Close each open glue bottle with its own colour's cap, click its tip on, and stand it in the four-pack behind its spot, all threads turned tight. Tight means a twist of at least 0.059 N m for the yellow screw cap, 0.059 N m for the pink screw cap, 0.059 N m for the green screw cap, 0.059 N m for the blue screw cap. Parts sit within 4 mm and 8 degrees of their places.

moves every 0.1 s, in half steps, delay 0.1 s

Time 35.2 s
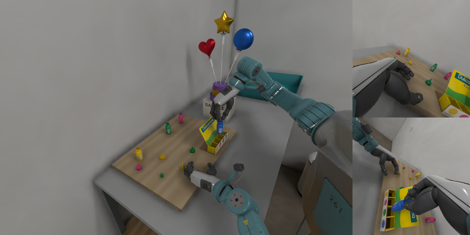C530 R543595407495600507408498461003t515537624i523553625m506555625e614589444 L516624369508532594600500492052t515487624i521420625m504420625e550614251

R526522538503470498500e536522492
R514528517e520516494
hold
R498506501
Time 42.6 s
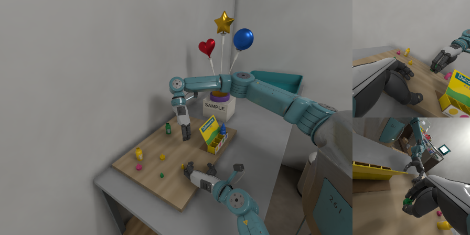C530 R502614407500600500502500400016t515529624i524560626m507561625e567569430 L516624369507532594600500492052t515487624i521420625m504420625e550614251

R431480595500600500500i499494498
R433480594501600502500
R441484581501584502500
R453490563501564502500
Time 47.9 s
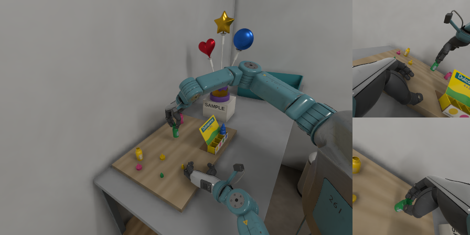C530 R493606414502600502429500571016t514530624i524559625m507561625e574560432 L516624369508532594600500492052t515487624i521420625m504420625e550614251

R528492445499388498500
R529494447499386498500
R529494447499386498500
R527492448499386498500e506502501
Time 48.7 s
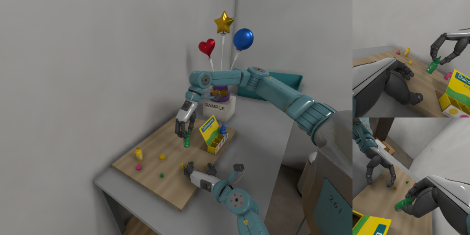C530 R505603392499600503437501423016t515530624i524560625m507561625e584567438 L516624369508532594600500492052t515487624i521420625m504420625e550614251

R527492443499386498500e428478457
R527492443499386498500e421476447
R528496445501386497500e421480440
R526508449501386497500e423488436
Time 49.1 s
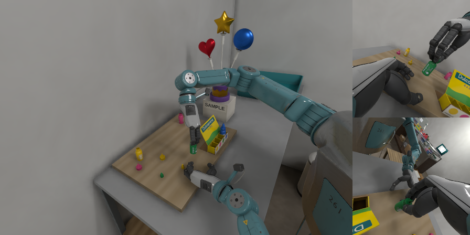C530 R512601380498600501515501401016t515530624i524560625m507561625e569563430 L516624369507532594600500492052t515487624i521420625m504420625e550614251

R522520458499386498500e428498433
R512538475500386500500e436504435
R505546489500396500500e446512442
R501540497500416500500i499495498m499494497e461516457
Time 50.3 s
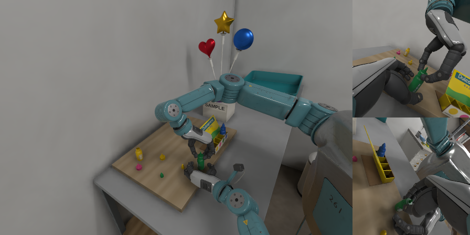C530 R516613371498600502599502489016t515530624i524560625m506561625e549563409 L516624369508532594600500492048t515485624i521422625m504422625e550614251

R500508500500524500500e506498508 Lt500494500i500504500m500502500
R499504498500550500500e515500522 Lt500499500i500502500
R497506499500578500500 Lt500496500i500503500m500502500
R498506501500596500500 Lt500501500i500499500
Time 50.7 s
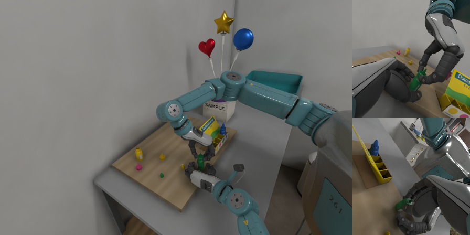C530 R516614371498600503596503472015t515530624i524560625m506561624e550562410 L516624369508532594600500492039t515480624i521426625m504425625e550614251

R498504501498606501500
R498504501498608501500 Li500499500
R498504501500608500500e571508565
R498504501500608500500
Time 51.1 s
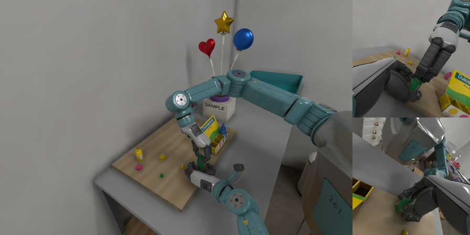C530 R516614371500600504552503415015t515530624i524560625m506561624e560564423 L516624369508532594600500492040t515480624i521425625m504426625e550614251

R498504501498610501500
R498506501498608501500e574508544
R498504501498604501500
R499504503498600501500
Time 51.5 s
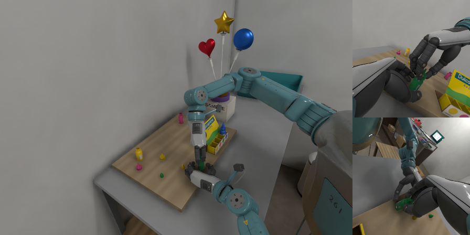C530 R516614371503600503477504403015t515530624i524560625m506561624e575566434 L516624369508532594600500492040t515480624i521425625m504426625e550614251

R499504503498598501500
R498504501498596501500
R500504500498596501500
R500504500498596501500
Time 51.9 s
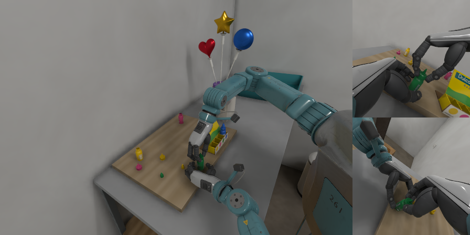C530 R516614371504600501419503442016t515530624i524560625m506561624e583566438 L516624369508532594600500492040t515481624i521425625m504426625e550614251

R500504500500600500500
R499504503500604500500
R499504503501606502500
R501504502501608502500e425452435
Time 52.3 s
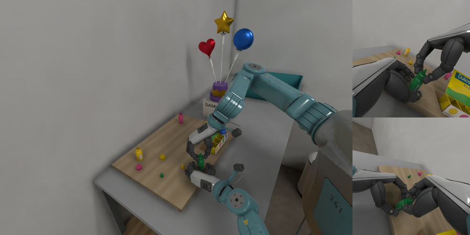C530 R516614371503600498401503510016t515530624i524560625m506561624e576561433 L516624369508532594600500492040t515480624i521425625m504426625e550614251

R500504500500608500500e425452425
R500504500500608500500e432452418
R503504501501610502500
R503504501503610501500
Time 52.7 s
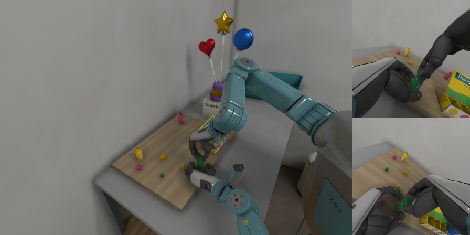C530 R516614371500600496437503577016t515530624i524560625m506561624e562551419 L516624369508532594600500492040t515481624i521425625m504426625e550614251

R500504500502600499500
R502504499500582500500
R502502499500558500500
R500496500500530500500
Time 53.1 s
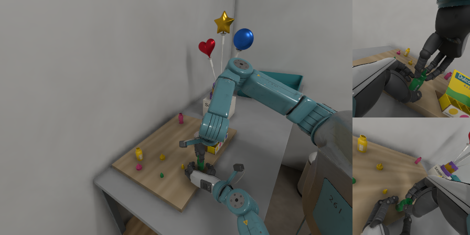C530 R516614371497600498502502600016t515530624i524560625m506561624e552550407 L516624369507532594600500492040t515481624i521425625m504426625e550614251

R500492500500502500500
R500492500500472500500
R500496500500446500500
R498500501500422500500
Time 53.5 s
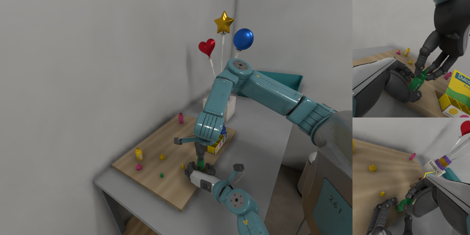C530 R516613371497600498506502600016t515530624i524560625m506561624e552550406 L516624369508532594600500492040t515481624i521425625m504426625e550614251

R498500501500408500500e539502551
R500500500500402500500
R500498500500402500500
R500500500502402499500t501513496i499495499m500495499
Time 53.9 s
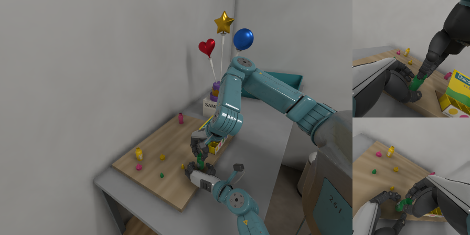C530 R516613371499600497446502584016t515530624i524560625m506561624e560551417 L516624369508532594600500492040t515481624i521425625m504426625e550614251

R499500498502400499500e568534568
R499500498500400500500
R500500500500408500500
R499502503500424500500m500493497
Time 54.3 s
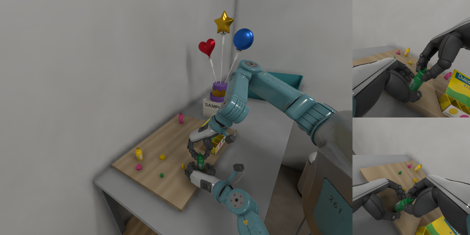C530 R516613371502600498403502526016t515531624i524561626m506562626e573559431 L516624369508532594600500492040t515481624i521425625m504426625e550614251

R498506501500448500500
R500508500499474498500
R502510499499498498500
R500506500500522500500
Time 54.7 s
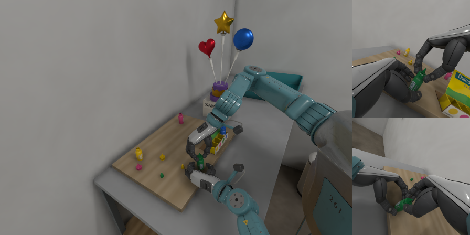C530 R516614371503600499401502486016t515531624i524561626m507562625e580565436 L516624369508532594600500492040t515481624i521425625m504426625e550614251

R500506500500542500500e476478482
R501506502499562498500
R501504502502570499500
R501504502502560499500
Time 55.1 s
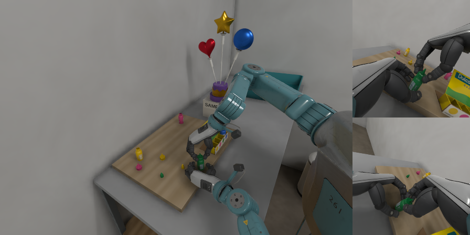C530 R516614371502600497401502513016t515531624i524561626m507561625e576562433 L516624369508532594600500492040t515481624i521425625m504426625e550614251

R500504500500542500500
R500504500500522500500
hold
hold
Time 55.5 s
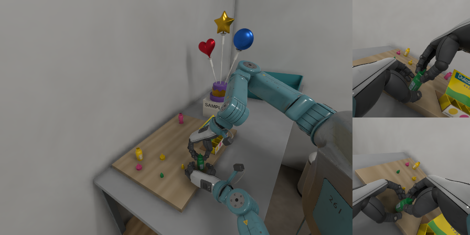C530 R516614371501600497410502543016t515531624i524561626m507561625e570558428 L516624369508532594600500492040t515481624i521425625m504426625e550614251

Lt500499500i500501500m500502500
Lt500496500i500504500m500505500
Lm500505500
Lt500496500i500504500m500505500
Lt500497500i500504500m500505500
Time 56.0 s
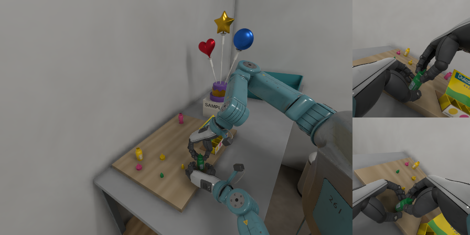C530 R516614371501600497410502543016t515531624i524561626m507561625e569558428 L516624369508532594600500492034t515478624i521428625m504430625e550614251

Lt500497500i500504500m500505500
Lt500497500i500504500m500505500
Lt500497500i500504500m500505500
Lt500497500i500504500m500500499
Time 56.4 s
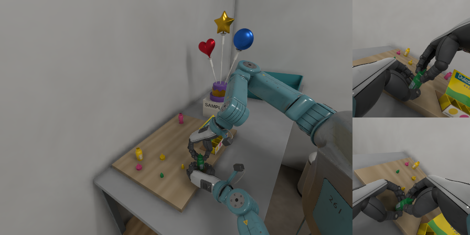C530 R516614371501600497410502543016t515531624i524561626m507561625e569558428 L516624369507532594600500492025t516474624i521434625m504436626e550614251

Lt500502500i500504500m500499499
Lt500493499i500504499m500504499
Lt501483496i499509497m500508498
R501504502500504500500 Lt502474492i499515495m501511497
R501504502500518500500 Lt502475491i499515494
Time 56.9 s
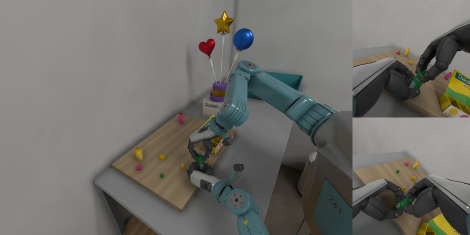C530 R516614371501600497410502543016t515531624i524560626m507561625e569558428 L516624369507532594600500492021t515472624i521436625m504437625e550614251

R500504500500538500500e474476472 Lt502475491i500517494m501511496
R500504500501562497500 Lm500511496
R501504502501582497500
R501506502500592500500
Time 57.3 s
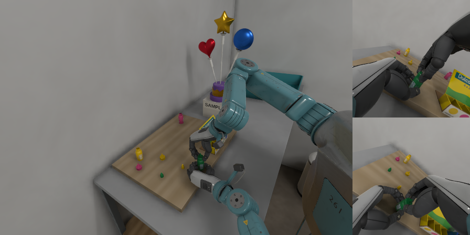C530 R516614371501600496429503570016t514530624i524560626m507562625e565554423 L516624369508533594600500492020t515472624i522436625m504437626e550614251

R501504502500596500500e450478430
R503504501502592499500e461470432
R503504501502586499500e471472440
R502504499502572499500t505513497i500498500m499491497e481474450
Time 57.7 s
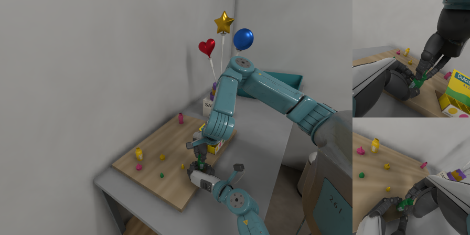C530 R516615371498600497487503599015t511530623i524558625m507563625e555549410 L516624369508532594600500492020t514472624i522437625m504437626e550614251

R502504499500556500500 Lt504475491i498515494
R502502499501534502500t508512497i499496499
hold
hold
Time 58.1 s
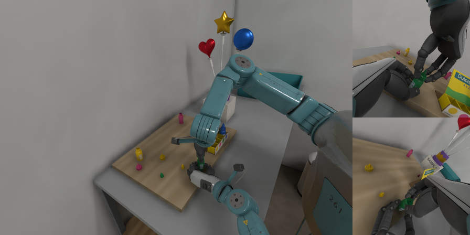C530 R516615371497600498520503598015t511531623i525560626m507563626e552546403 L516624369508532594600500492020t514472624i521437625m504437626e550614251

Rt508510498m499492497 Lt504478493i499514495m501510496
Rt503504499i500498499m499496499 Lt502491498i500506499m500504499
Rt499500500i500501500m500501500 Lt500501500i500499500m499500500
Rt500499500 Lt500501500i500499500m500499500
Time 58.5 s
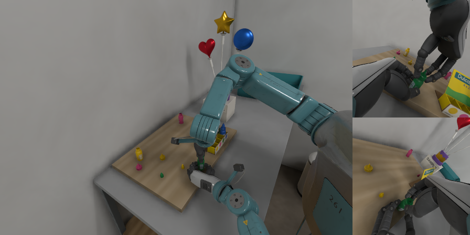C530 R516615371497600498520503598016t511530624i525560626m507563626e552546403 L516624369508532594600500492022t514473624i521436625m504437626e550614251

Rt500498500i500502500m500502500 Lt500501500i500498500m500498500
Rt500498500i500502500m500502500 Lt500501500i500498500m500497500
Rt501496500i500505500m500504500 Lt500503500i500496500m500495500
Rt502494500i499510499m500505499 Lt501510500i500490500m500489499
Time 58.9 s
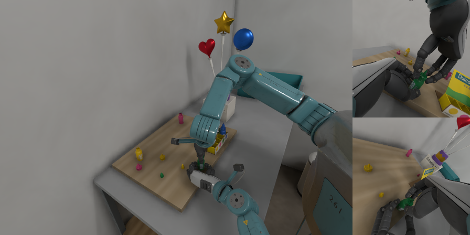C530 R516615371497600498521503598021t510528624i525562626m507566626e552546402 L516624369508532594600500492026t514475624i521434625m504434626e550614251

Rt503496501i499508500 Lt501508500
Rt503498501i499504500m500502500 Lt501504500
hold
Rt502500500
R498498501
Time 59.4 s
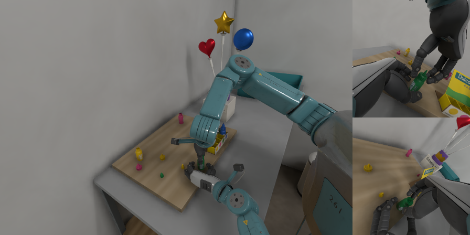C530 R516615371497600498521502598032t514524625i524571626m507570625e552546402 L516624369508532594600500492044t515482624i521424625m504424625e550614251

R486478497
R467454494e503470472
R431468484502496499500e486476444
R395502477502488499500e462510429
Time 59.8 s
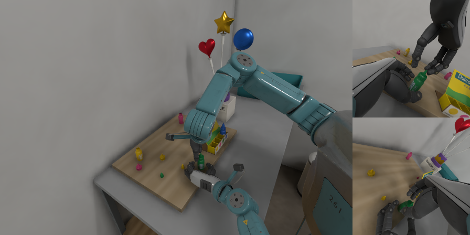C530 R511609370497600498521502598032t515524624i524570626m507570625e552544400 L516624369508532594600500492044t515482624i521424625m504424625e550614251

R374528474502478499500e448540424
R372534476502472499500e449556426
R396542479503472498500
R427550485503478501500
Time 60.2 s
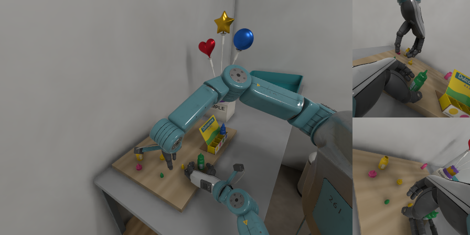C530 R486614365500600499505501600032t515524624i524570626m507570625e543550384 L516624369507532594600500492044t515482624i521424625m504424625e550614251

R458538492501486502500
R484516498501494502500
R497504499
hold
